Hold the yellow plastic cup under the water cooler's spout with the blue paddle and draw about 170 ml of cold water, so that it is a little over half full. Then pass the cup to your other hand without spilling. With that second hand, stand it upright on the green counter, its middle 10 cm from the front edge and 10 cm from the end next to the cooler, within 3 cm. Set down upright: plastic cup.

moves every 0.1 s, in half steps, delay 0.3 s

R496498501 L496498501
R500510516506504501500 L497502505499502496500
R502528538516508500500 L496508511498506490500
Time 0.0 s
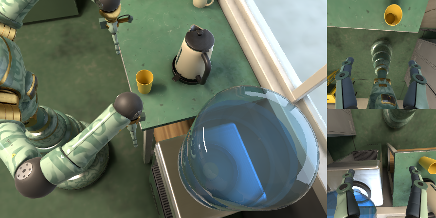C566 R491671307500600500472500596083t500451596i500549597e442638268 L473663384500600500528500404083t500550596i500451597e423630421

R501546561527514502500 L498514519495510485500
R499558578536518504500 L497518523493514479500
R498558582540522505500 L497522525492516475500
R493554579541526509500e516524507 L498524527492518473500
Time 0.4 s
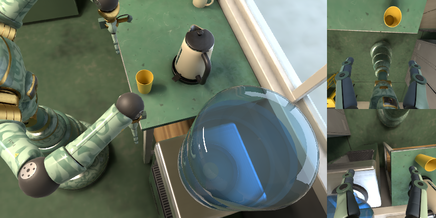C566 R491675313500600508476492597083t500450596i500549597e443639268 L473664385504600499525498403083t500550596i500451597e422630423

R488546574540528514500 L498526529492518473500
R487540570538528516500 L498526529492518471500
R486534565537528518500 L498526529492518471500
R484530559537530518500 L498524529492518473500
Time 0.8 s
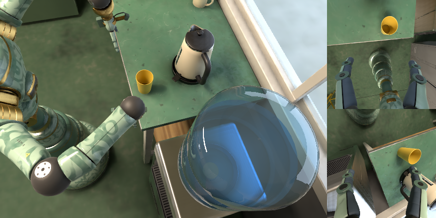C566 R491688331498593538495462592083t500450596i500549597e447645269 L474669390522597491511489401083t500550596i500451597e416634433

R485526552535530521500 L498526529492520473500
R486522548534530523500 L498526527492520471500
R487518544530530524500e510520508 L498526529492518471500
R486516538530530524500e507522505 L498526529492518473500
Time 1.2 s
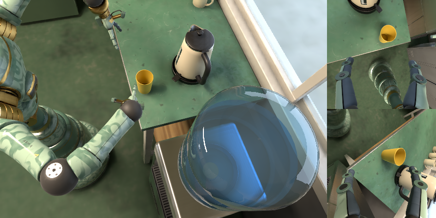C566 R488695345497578563521439577083t500450596i500549597e449651270 L474675397540590481494482402083t500550596i500451597e409641443

R487514534530530526500e507526505 L500526529492518473500
R490512531529530528500e506530501 L500526527492518473500
R493512526527530529500e502538502 L500526527492518473500
R493510522527530529500e499546496 L500528527492518473500
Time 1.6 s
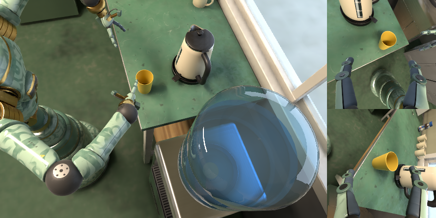C566 R486699355500561580549430553083t500450596i500549597e450657270 L475681403555578469476479405083t500550596i500451597e400650451

R494508518526530527500e497550497 L500526527492518471500
R497508513525530529500e495546495 L500526527492518471500
R498510509525530529500e493544495 L500526529492518473500
R497510507525530529500e493538497 L502526528492518473500
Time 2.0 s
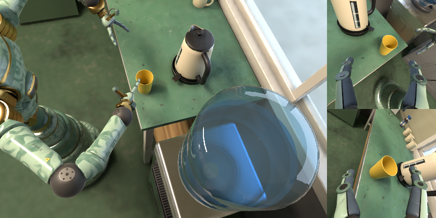C566 R485702361508544590573436524083t500450596i500549597e451664269 L476687409564563456459480411083t500550596i500451597e392659456

R499510504523530532500e494534499 L502526526494520471500
R500512500523532532500 L502528526494520471500
R501514496523532530500 L502526526494518473500
R501514494523530530500 L501524524494518473500
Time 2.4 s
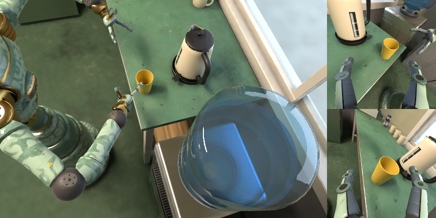C566 R485704363521530593588453495083t500450596i500549597e449673268 L476692415568546443443484419083t500550596i500451597e387666457

R500514490521530530500 L501522522492516475500
R501514487521528528500 L500518518493512479500e506546489
R501514487518526525500 L500512510496512482500e509550486
R500512490513522520500 L500512510497510486500e508554482
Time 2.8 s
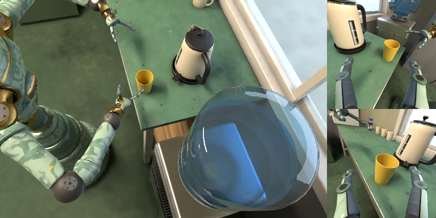C566 R486707362537520590592478467083t500450596i500549597e446680267 L477698420568528432431493428083t500550596i500451597e385677457

R498508492509514512500 L498510509498506490500e507544484
L497504505e502520491
Le503504497
hold
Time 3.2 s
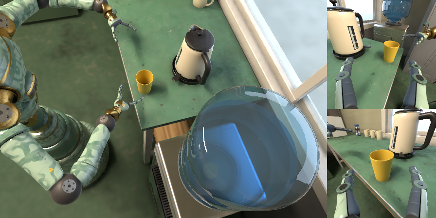C566 R487710359550518585586498449083t500450596i500549597e444685266 L478701424565518426425499434083t500550596i500451597e386687454

hold
hold
L498496498
R496496499 L495496497
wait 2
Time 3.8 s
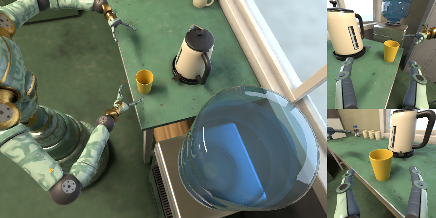C566 R487710359551517584586500448083t500450596i500549597e444686266 L477702424565517426425500434083t500550596i500451597e386690453

R500500500
R504506509
R509514521
R518522533
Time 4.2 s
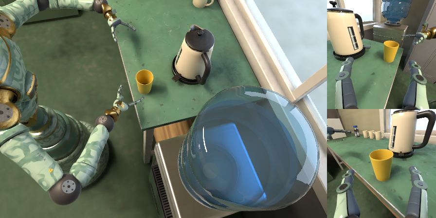C566 R487710359551517584586500448083t500450596i500549597e444685266 L477701424565517426425500434083t500550596i500451597e386690453

R524526544
R527524549
R530518551
R527510547
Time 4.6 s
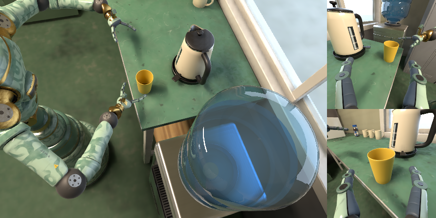C566 R490714365551517584586500449083t500450596i500549597e446689270 L477701424565517426425500434083t500550596i500451597e386690453

R524504542
R520502535
R517500529
R511500520
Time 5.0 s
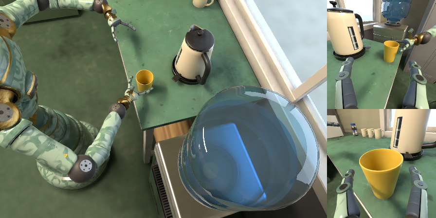C566 R496718376551517584586500449083t500450596i500549597e451693281 L477701424565517426425500434083t500550596i500451597e386689453

R507500513
R503498505
hold
R498498498
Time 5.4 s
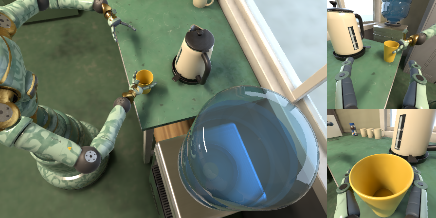C566 R500719382551517584586500449083t500450596i500549597e454694289 L477701424565517426425500434083t500550596i500451597e386689453

hold
Rt500504500i500495500
Rt500505500
Rt500505500
Rt500504500i500496500
Rt500504500i500496500
Ri500496500
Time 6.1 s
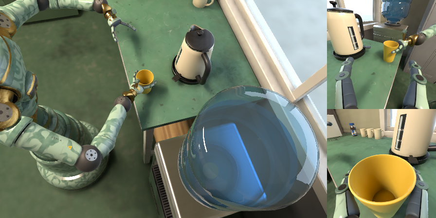C566 R500719382551517584586500449080t500454597i500545597e454694290 L477701424565517426425500434083t500550596i500451597e386689453

Rt500503500i500496500
Ri500496500
Rt500503500i500496500
Rt500500499i500496500
Rt500499500i500499500
Rt500504501i500493501
Rt500510501i500487500
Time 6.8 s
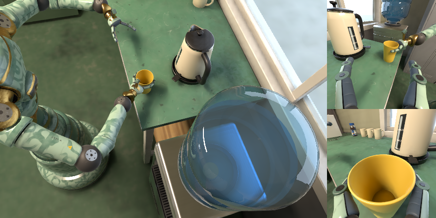C566 R500719382551517584586500449065t500461597i500537597e454694290 L477701424565517426425500434083t500550596i500451597e386689453

Rt500513501i500482500
hold
Rt500512500i500481499
Rt500512500
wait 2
R497480497
R498462490500502502500
R492458465500508502500
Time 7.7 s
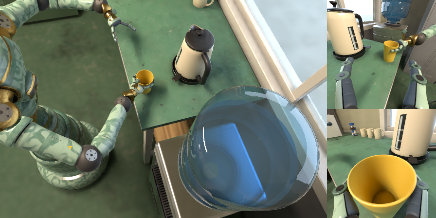C566 R500719382551517584586500449061t500464596i500535597e454694290 L477701424565517426425500434083t500550596i500451597e386689453

R485466434500514500500
R481480412500518500500
R480492402500520500500
R480498400500522500500
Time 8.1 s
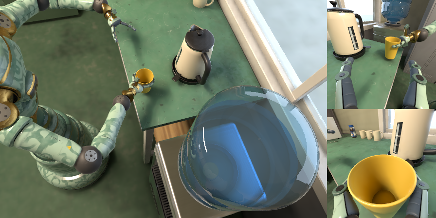C566 R500713379553518583584500446061t500464596i500535597e456688286 L477701424565517426425500434083t500550596i500451597e386689453

R480498400500522500500
R480498400500522500500
R480500400500522500500
R482502400500522500500
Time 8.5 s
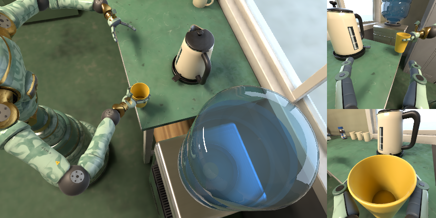C566 R496710359565518574575500434061t500464596i500535597e448684270 L477701424565517426425500434083t500550596i500451597e386689453

R484506401500522500500
R491518404500522498500
R500528406500522498500
R507542410500522500500
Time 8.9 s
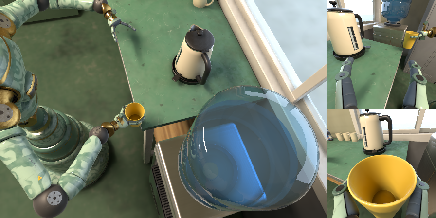C566 R492710336576518562563500422061t500464596i500535597e435680256 L477701424565517426425500434083t500550596i500451597e386690453

R514552417500520500500
R522560423500520500500
R525562427500520500500
R525564427500520500500e515518511
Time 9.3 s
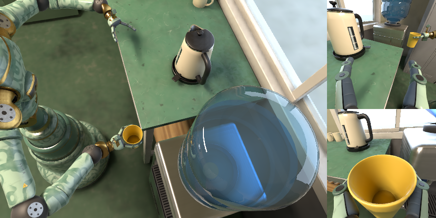C566 R492717316586518548549500413061t500464596i500535597e426676250 L477701424565517426425500434083t500550596i500451597e386690453

R523562427500518500500
R522558434500518500500
R519554438500518500500
R517544447500514500500
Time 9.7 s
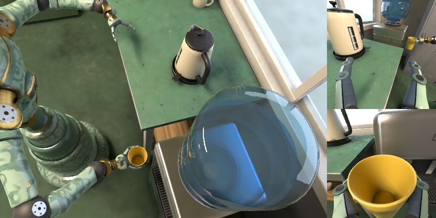C566 R498731299592518535536500407061t500464596i500535597e427679251 L477701424565517426425500434083t500550596i500451597e386690453

R513536458500510500500
R510528469500508500500
R507520478500508500500
R503508487
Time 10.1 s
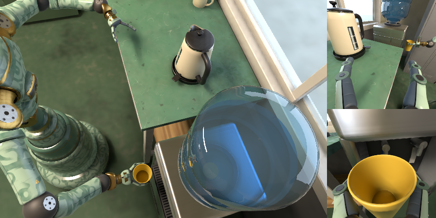C566 R503743285596517524524500403061t500464596i500535597e429685254 L477701424565517426425500434083t500550596i500451597e386690453

hold
hold
hold
R498504500e496510499 L498502500e503518493
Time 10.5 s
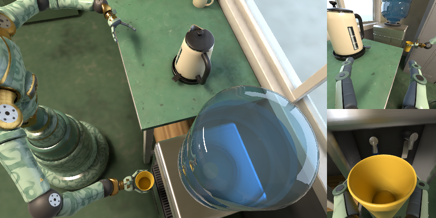C566 R505747280597517519519500402061t500464596i500535597e430688256 L477701424565517426425500434083t500550596i500451597e386690453

R498518500e483534496 L498518500e503548487
R498534500e476556495 L498536498e504572483
R498542500e476564495 L498542500e504580483
R498540500500500500500e476562495 L498540500e506578482
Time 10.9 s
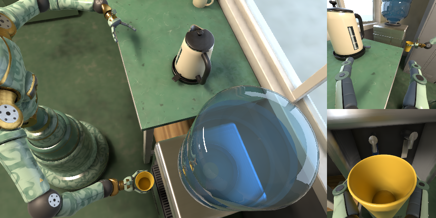C566 R505748280597517519519500402061t500464596i500535597e430689256 L477702424565517426425500434083t500550596i500451597e386691453

R498530500e476554495 L498530498e507566484
Re477538499 L496512499e507544486
Le506522489
hold
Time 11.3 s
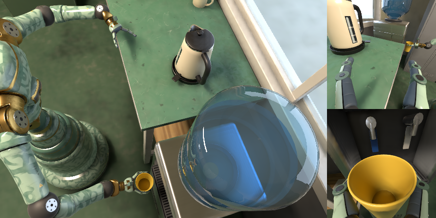C566 R504758280596518519519500402061t500464596i500535597e425702255 L477712424565517426425500434083t500550596i500451597e386707449

R500498500
hold
hold
R507500505
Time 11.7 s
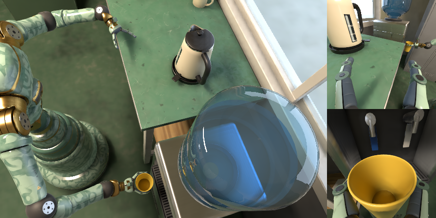C566 R504759280597518519519500402061t500464596i500535597e422706254 L477712424565517426425500434083t500550596i500451597e387713447

R521502512
R534502517
R543502519
R547502520
R545502519498500502500
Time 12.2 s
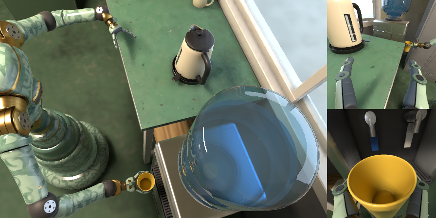C566 R507759281597518519519500402061t500464596i500535597e423708256 L477712423565517426425500434083t500550596i500451597e387713447

R542500515499500504500
R540498514
R536496513498500502500
R531496512499500504500
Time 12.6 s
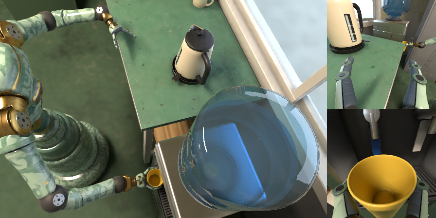C566 R517760285596519519519500402061t500464596i500535597e428713262 L477712424565517426425500434083t500550596i500451597e387713447

R528496508499500504500
R524496507
R520496506498500502500
R520496506
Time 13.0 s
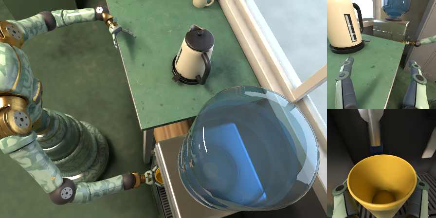C566 R526760288596521519519500402061t500464596i500535597e433716267 L477712424565517426425500434083t500550596i500451597e387713447

R518496506
R513496505
R509494504500500502500
hold
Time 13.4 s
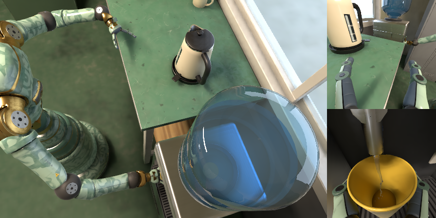C566 R531760289595524519520499402060t500464596i500535597e437716271 L477712424565517426425500434083t500550596i500451597e387713447

hold
hold
hold
hold
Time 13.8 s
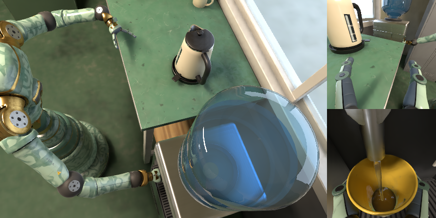C566 R532760289595524519520500402060t500464596i500534597e438716273 L477712424565517426425500434083t500550596i500451597e387713447

hold
hold
hold
hold
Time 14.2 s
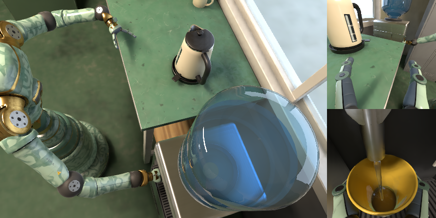C566 R532760289595524519520500402060t500464596i500534597e438716273 L477712424565517426425500434083t500550596i500451597e387713447

hold
hold
hold
hold
